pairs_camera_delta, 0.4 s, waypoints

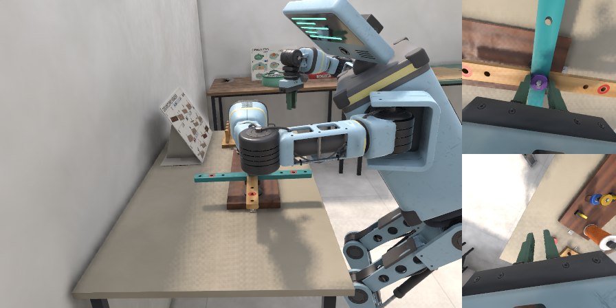R 266 -210 1512, 7 92 38, -74 30 -60, 20. L 72 55 1171, 7 92 38, -14 39 -91, 32. Base. Camera 617, -7 -92 -38

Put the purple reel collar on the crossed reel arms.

R: grip=+40 | L: position x=+0 y=+1 z=+1 grip=+16
